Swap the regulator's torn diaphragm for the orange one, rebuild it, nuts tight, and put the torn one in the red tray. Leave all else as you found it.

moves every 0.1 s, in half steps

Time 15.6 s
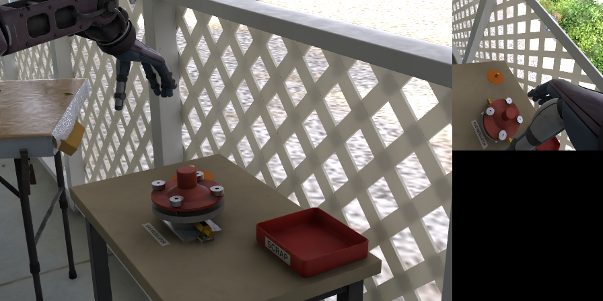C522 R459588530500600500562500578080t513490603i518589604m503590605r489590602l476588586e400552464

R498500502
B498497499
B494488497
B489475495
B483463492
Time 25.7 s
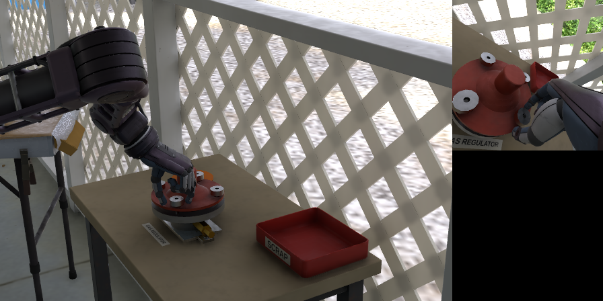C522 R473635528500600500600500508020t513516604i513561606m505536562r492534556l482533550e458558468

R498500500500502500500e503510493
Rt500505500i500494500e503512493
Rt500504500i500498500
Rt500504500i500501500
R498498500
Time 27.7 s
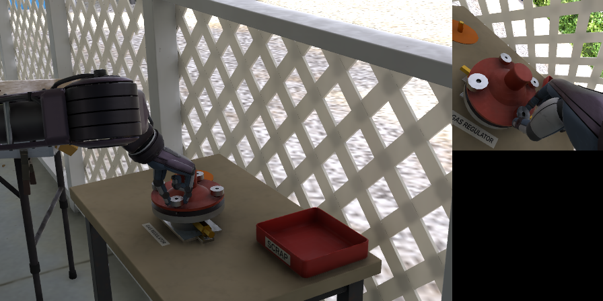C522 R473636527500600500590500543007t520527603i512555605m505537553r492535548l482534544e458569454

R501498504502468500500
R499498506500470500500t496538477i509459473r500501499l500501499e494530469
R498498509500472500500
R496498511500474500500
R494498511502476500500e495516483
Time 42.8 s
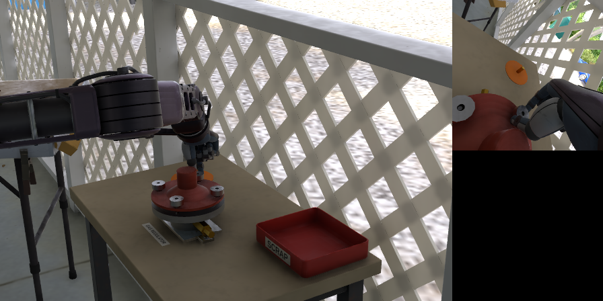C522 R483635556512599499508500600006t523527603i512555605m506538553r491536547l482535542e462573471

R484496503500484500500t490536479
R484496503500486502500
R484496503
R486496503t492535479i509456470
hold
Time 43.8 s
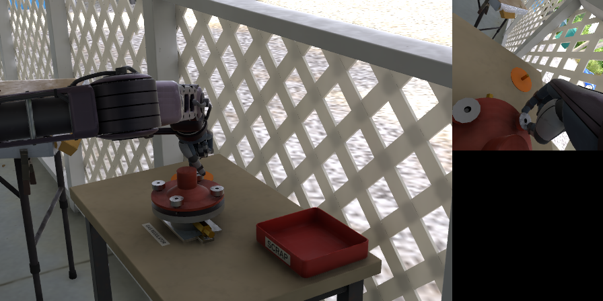C522 R480635557512599501499499600000t497532600i514550604m506538553r491536547l482535542e462573472

Rt504491502i500508500
Rt505484503i500509501m500499502r500500501l500499501
Rt510483504i499510501m500499505r500497503l500498504
Rt510490503i498509501m500498506r500498505l500499503
Rt508498501i499501500m500499506r500499503l501498503
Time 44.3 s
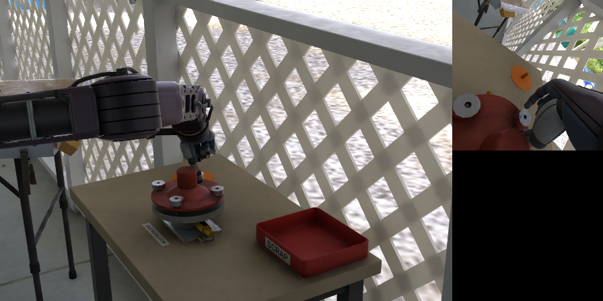C522 R481635556512599500499500600023t508515604i514565605m506537557r492534550l482533545e462573471

R498498500t505501500i499497500m499500505r500500502l501499504
R500500500t505502500r500500502
R502500500t504501501
Rm500500501r500500502
Rr500500502l500500501
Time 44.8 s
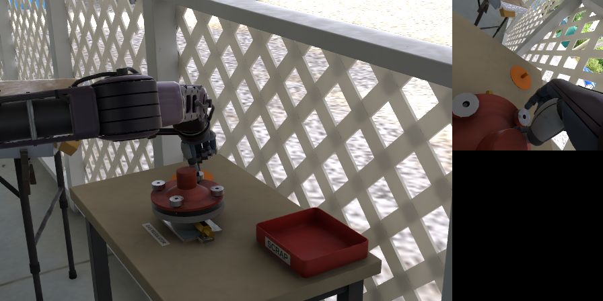C522 R481635557512599500499500600019t514517605i513562605m505536562r492534554l482532549e462573472

hold
Rr500500502
hold
Rt500499500
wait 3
R498484498t499498500
R498466498500504500500
R496450499500516500500t499499500
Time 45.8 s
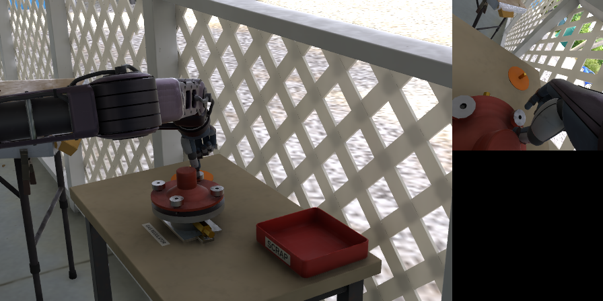C522 R481631556511599500501500600021t513516605i513562605m505536562r492534556l482532550e462572471

R487448496500528500500
R478452492500536500500t500501500e491462483
R466462484498538500500
R458476479498540500500
R453490476500540500500e496498480
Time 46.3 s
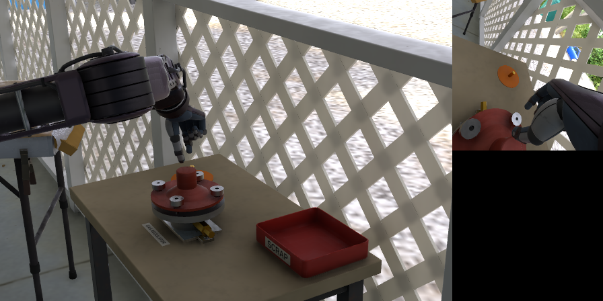C522 R475623553511599496530501595020t513517605i513562605m505536562r492534556l482532550e460565467

R453502476500540500500e499508486
R453512478500540500500
R456520480500540500500
R458528481500538500500
R469536485500532500500
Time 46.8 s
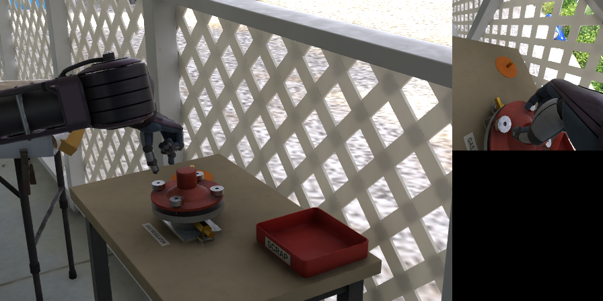C522 R465627547510599493559500581020t513517605i513562605m505536562r492534556l482532550e461567466

R478544490500524500500
R489546496500514500500
R494540499
R498524500
hold
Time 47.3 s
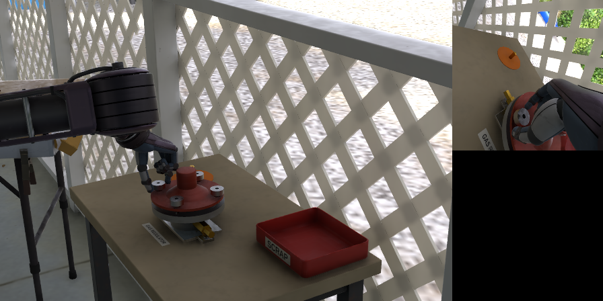C522 R463635547509599492566500575020t513517605i513562605m505536562r492534556l482532550e462571470

hold
hold
Rt500506500i500496500
R496498501
Ri500496500
Rt500505500i500496500
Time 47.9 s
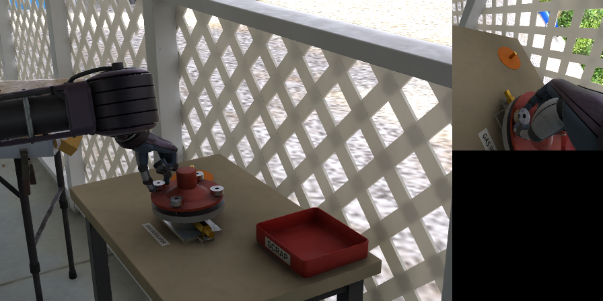C522 R463635546509599492566500576012t513522605i513558605m505536562r492534556l482532550e462571470

Rt500505500i500496500
Rt499500500i500496500
Rt500508498i501493499
Rt503526490i504477491m500500498r500500498l500501499
Rt506540478i507464480m500500497l501500498
Rt506542474i507461475r500500497
Rt506542474m500500497l501500498
